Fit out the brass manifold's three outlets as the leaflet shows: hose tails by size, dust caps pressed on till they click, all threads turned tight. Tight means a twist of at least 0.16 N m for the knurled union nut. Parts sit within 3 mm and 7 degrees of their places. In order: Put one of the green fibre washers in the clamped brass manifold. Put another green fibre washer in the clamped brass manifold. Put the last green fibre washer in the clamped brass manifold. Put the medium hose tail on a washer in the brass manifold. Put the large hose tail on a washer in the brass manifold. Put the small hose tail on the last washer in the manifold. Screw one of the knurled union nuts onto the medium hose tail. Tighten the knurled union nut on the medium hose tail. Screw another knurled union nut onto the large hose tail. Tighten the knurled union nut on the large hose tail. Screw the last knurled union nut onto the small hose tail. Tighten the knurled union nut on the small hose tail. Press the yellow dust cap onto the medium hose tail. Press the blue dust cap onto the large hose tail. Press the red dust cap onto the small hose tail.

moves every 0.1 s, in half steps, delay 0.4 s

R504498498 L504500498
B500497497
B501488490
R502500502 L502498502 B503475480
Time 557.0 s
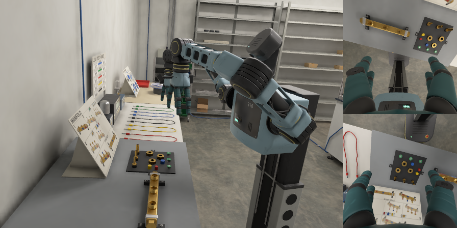C518 R500585569500600500528500404112t519434631i519566631m481566631r481434631e552534626 L509570495500600500472500596112t519566631i519434631m481434631r481566631e558529437

B504463471
B505453463
B505447457
B505443454
B504443454
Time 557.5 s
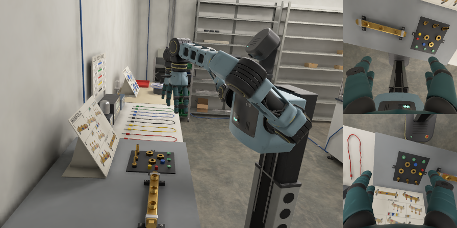C518 R500584581500600501523501403112t519434631i519566631m481566631r481434631e554535637 L505570506500600500477500597112t519566631i519434631m481434631r481566631e550529448

B504446456
B504453461
B504462469
B503472478
B502485488
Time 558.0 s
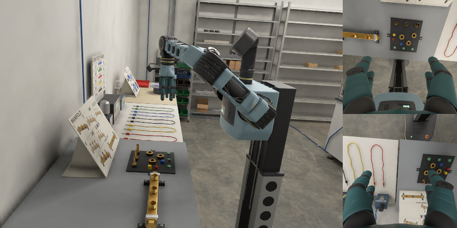C518 R502585626501600500507500400112t519434631i519566631m481566631r481434631e564535670 L495570552500600499493501600112t519566631i519434631m481434631r481566631e531529485

hold
hold
hold
hold
hold
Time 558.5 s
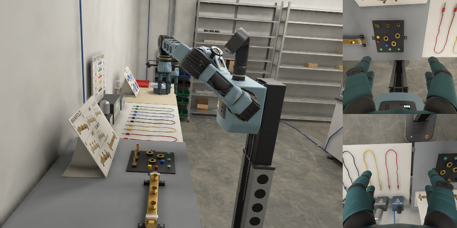C518 R505585645500600500500500400112t519434631i519566631m481566631r481434631e569534684 L493570571500600499500501600112t519566631i519434631m481434631r481566631e524529501

hold
hold
hold
hold
hold
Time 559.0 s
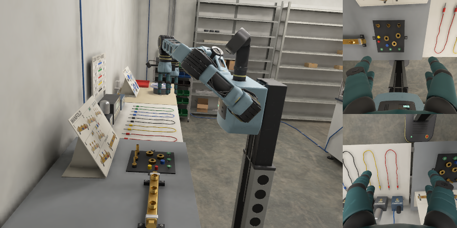C518 R505585644501600500501500400112t519434631i519566631m481566631r481434631e569535684 L493570571500600499500501600112t519566631i519434631m481434631r481566631e524529502

hold
hold
hold
hold
hold
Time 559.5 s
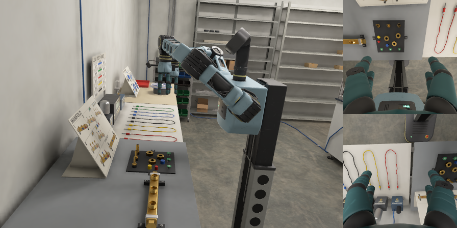C518 R505585644500600500501500400112t519434631i519566631m481566631r481434631e569535684 L493570570500600500500500600112t519566631i519434631m481434631r481566631e524529502

hold
hold
hold
hold
hold
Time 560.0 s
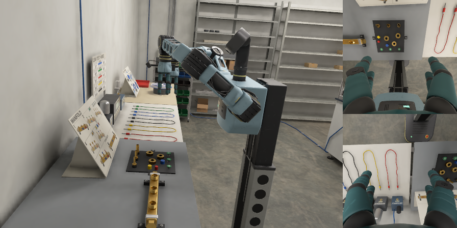C518 R505585644500600500501500400112t519434631i519566631m481566631r481434631e569534684 L493570570500600500500500600112t519566631i519434631m481434631r481566631e524529502

Lt500499500i500501500m500501500r500499500
L504504498t500488500i500512500m500512500r500488500
L506512497t500488500r500488500
L508524497t500489500i500511500m500511500r500489500
L510536497t500489500i500511500m500511500r500489500
L513548494t500489497i500511499m500511499r500489499
L515558494t500489491i500511494m500511494r500489494
L518566496500498500500t500485484i500512488m500512488r500488488
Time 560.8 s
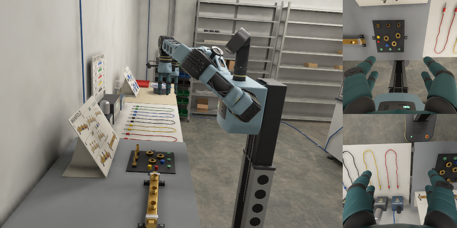C518 R505585644500600500501500400112t519434631i519566631m481566631r481434631e569534684 L493571570500600500500500600092t519554631i519445631m481445631r481555631e524530501

L518570496t500485484i500516483m500516483r500484483
L520574496t500489488i500514485m500514485r500486485
L520574496t500491493i500510489m500510489r500490489
L520574496t500492496i500508493m500508493r500492493
L520574496t500498498i500508496m500508496r500492496e491518493
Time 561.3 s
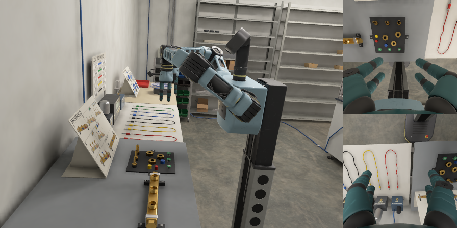C518 R505585644501600500501500400112t519434631i519566631m481566631r481434631e569534684 L496583570500600499499501600051t519532617i519464621m481464621r481536621e522533498

L518574496t500497499i500502498m500502498r500498498
L518574496i500503499m500503499r500497499
L518572496t500497499i500503498m500503498r500497498
L520572496502498500500t500499500i500501500m500501500r500499500
L520572496t500497499i500505498m500505498r500495498
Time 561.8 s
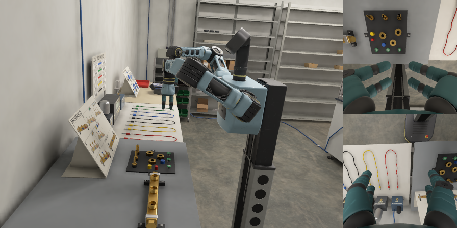C518 R505585644501600500501500400112t519434631i519566631m481566631r481434631e569535684 L499599570500600499499501600028t519522609i519478609m481478609r481522609e520537496

L520574496t500500501i500500501m500500501r500500501
L518574496r500500501
L518574496
L518572496t500501500
L520574496e489522513
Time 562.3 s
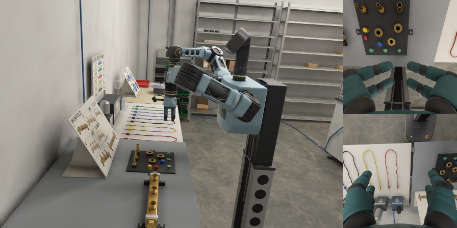C518 R505585644500600500501500400112t519434631i519566631m481566631r481434631e569535684 L503614569500600500498500600021t519519608i519481608m481481608r481519608e517542496

L520574496
L520572496500498502500
L518570496
L516566496
L514558498
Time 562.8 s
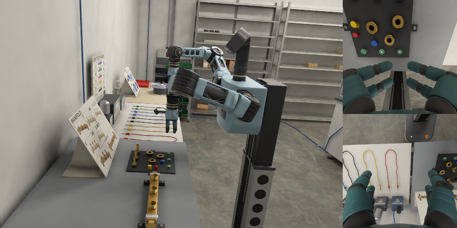C518 R505585644500600500501500400112t519434631i519566631m481566631r481434631e569535684 L506630569500600500498500600024t519520609i519480609m481480609r481520609e515547498

L512548499
L510534497
L508524497
hold
hold
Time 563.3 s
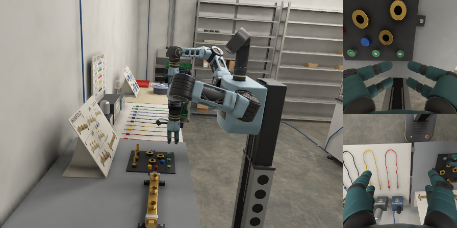C518 R505585644500600500501500400112t519434631i519566631m481566631r481434631e569535684 L509643569500600500497500600024t519520609i519480609m481480609r481520609e513553501

hold
hold
hold
hold
L504498496
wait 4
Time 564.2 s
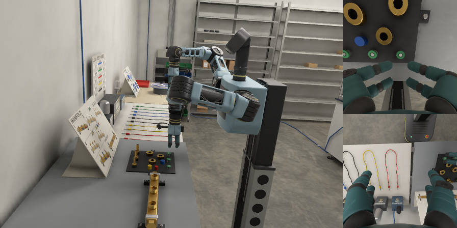C518 R505585644500600500501500400112t519434631i519566631m481566631r481434631e569535684 L510646569500600500497500600024t519520609i519480609m481480609r481520609e512554501

L502508500
L502516502
L502528502
L502534502
L502538500
L502538500
L502532498
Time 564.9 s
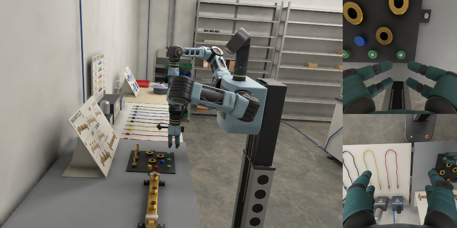C518 R505585644500600500501500400112t519434631i519566631m481566631r481434631e569535684 L510648569500600500497500600024t519520609i519480609m481480609r481520609e512555502

L502526498t500495500i500505500m500505500r500495500
L502518498
L502512498t500495500i500505500m500505500r500495500
Lt500495500i500505500m500505500r500495500
Lt500495500i500505500m500505500r500495500
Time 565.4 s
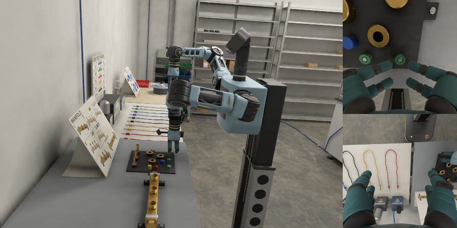C518 R505585644500600500501500400112t519434631i519566631m481566631r481434631e569535684 L510655569500600500497500600024t519520609i519480609m481480609r481520609e511560504

Lt500500499i500500499m500505500r500495500
Lt500501500i500499500m500505500r500495500
Lm500505500r500495500
Lm500505500r500495500
Li500501500m500501499r500499499
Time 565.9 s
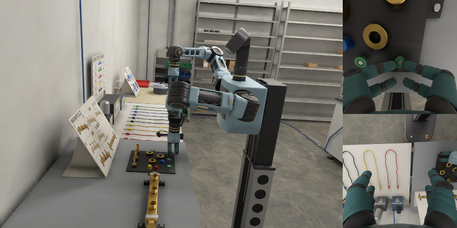C518 R505585644500600500501500400112t519434631i519566631m481566631r481434631e569534684 L510657569500600500497500600011t519513609i519486610m481488609r481512609e511560505

Lt500498499i500504499m500502498r500498498
Lt500496498i500506497m500505496r500496496
Lt500495497i500507496m500506495r500494495
L502494498m500505496r500495496
L502484498m500504497
L501470490
L501460472
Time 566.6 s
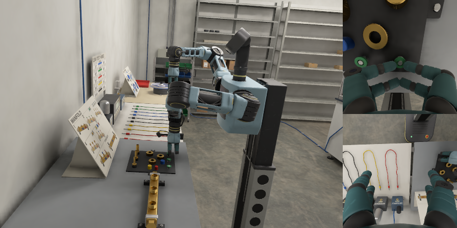C518 R505585644500600500501500400112t519434631i519566631m481566631r481434631e569535684 L510657569500600500497500600011t519513609i519487609m481494608r481506608e511561505

L498456444
L496458412e523462417
L493462388e532462398
L491466372e545466382
L492470364e556476377
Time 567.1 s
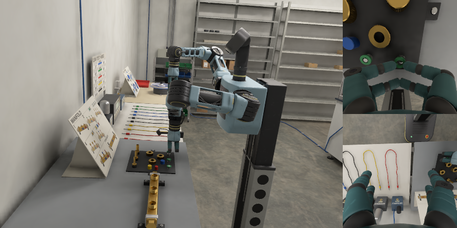C518 R505585644501600500501500400112t519434631i519566631m481566631r481434631e569535684 L510653567500600500497500600010t519513609i519486609m481494608r481506608e512557500

L492472362e567496369
L492474362e581526362
L492476362e595554360
L492480358e606560373
L492480358e614558390
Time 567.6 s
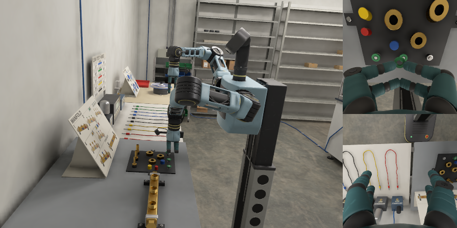C518 R505585644501600500501500400112t519434631i519566631m481566631r481434631e569535684 L508645543499600501497499600010t519513609i519486609m481494608r481506608e521551476

L492482358e620550408
L492482358
L492484358
L492484358
L492486360
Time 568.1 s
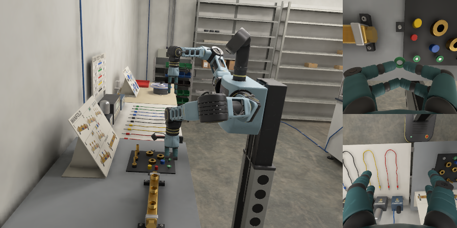C518 R505585643500600500501500400112t519434631i519566631m481566631r481434631e569535685 L506640515499600501497499600010t519513609i519486609m481494608r481506608e544561450

L492486360
L492488358
L492488358
L492492360
L492494366
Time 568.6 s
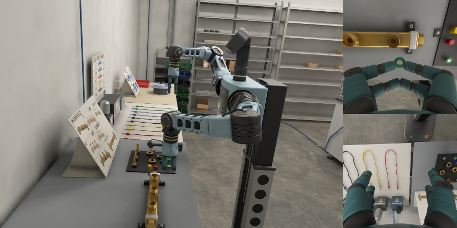C518 R505585643500600500501500400112t519434631i519566631m481566631r481434631e569535684 L503637487499600501497499600010t519513609i519486609m481494608r481506608e566569441

L492496378
L494498396
L497500420
L497502442t500496498i500508495
L500502464
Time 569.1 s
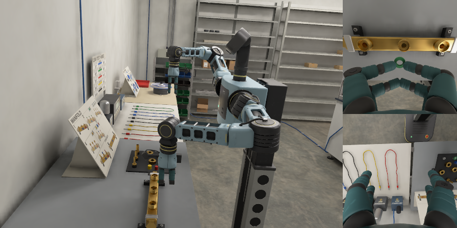C518 R505585643500600500501500400112t519434631i519566631m481566631r481434631e569535684 L501635459500600501497499600010t519513609i519486609m481494608r481506608e576573440

Lt500498499i500506496m500502498r500497498
Li500504498m500501500r500499500
Lt500498499
hold
hold
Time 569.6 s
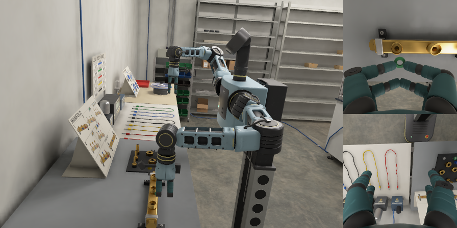C518 R505585643500600500501500400112t519434631i519566631m481566631r481434631e569535684 L500635445500600501497499600010t519513609i519487609m481494608r481506608e577573440

hold
hold
L502498504
hold
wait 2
L496506500
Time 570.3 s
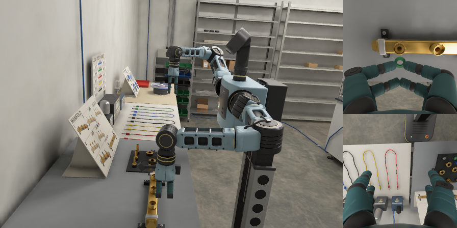C518 R505585643500600500501500400112t519434631i519566631m481566631r481434631e569534684 L500636444500600500497500600010t519513609i519487609m481493609r481506608e577573440

L490512499
L484520498
L482524498
L484526498
L490526499
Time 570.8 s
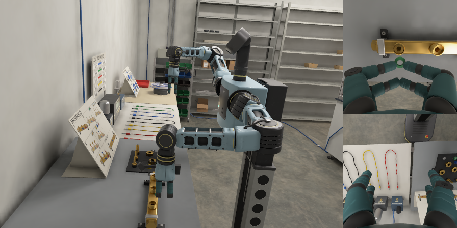C518 R505585643500600500501500400112t519434631i519566631m481566631r481434631e569534684 L500636444500600500497500600010t519513609i519487609m481493609r481506608e576573440

L496522498i500504497m500502498
L500518500
L502512500
L502508502t500498499i500502498m500501499r500499499
Lt500499500i500501500m500501500
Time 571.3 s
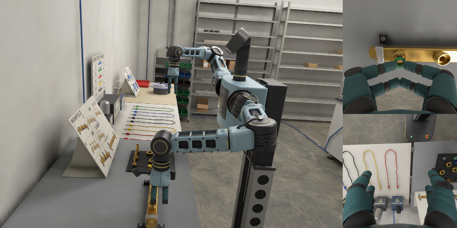C518 R505585643500600500501500400112t519434631i519566631m481566631r481434631e569535684 L497642444500600500497500600010t519513609i519487609m481493609r481506608e572572440

L502502502t500501500i500499500m500499500r500501500
Lt500504500i500497500m500497500r500503500
Lt500506500i500494500m500495500r500505500
Lt500507500i500493500m500490500r500510500
Lt500503500i500493500
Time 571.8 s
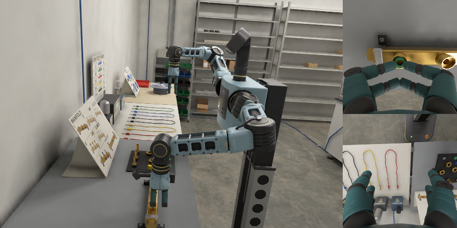C518 R505585643500600500501500400112t519434631i519566631m481566631r481434631e569534684 L497644444500600500497500600011t519513609i519486609m481493609r481507609e571572440

Lt500499500i500499500
Lt500498500i500502500
hold
hold
L502488502
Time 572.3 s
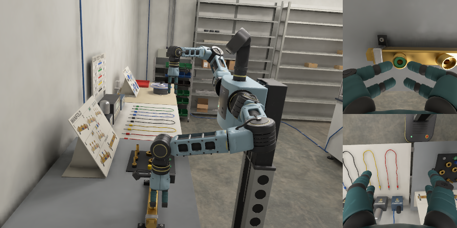C518 R505585643501600500501500400112t519434631i519566631m481566631r481434631e569534684 L497644444500600500497500600024t519519609i519479609m481483609r481517609e571572440

L503478506t500502500i500498500m500498500r500503500
L505472528
L508474551
L514484585
L518492607
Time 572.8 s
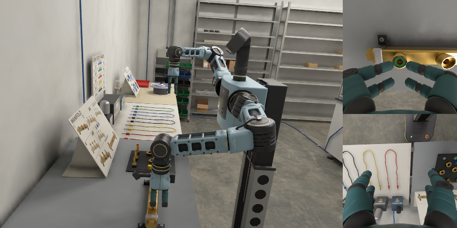C518 R505585643500600500501500400112t519434631i519566631m481566631r481434631e569534684 L497643444500600500497500600021t519518609i519481609m481482609r481518609e572572440

L522500624
L523504632
L524508634
Re498500500 L524510636e449484508
L524512636
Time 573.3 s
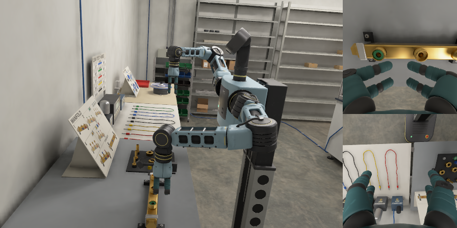C518 R505585643501600500501500400112t519434631i519566631m481566631r481434631e569534684 L499640460500600499497501600024t519520609i519480609m481480609r481520609e572572440

L524514636
L524516636
L524518636
L524518636e397478546
L524520634
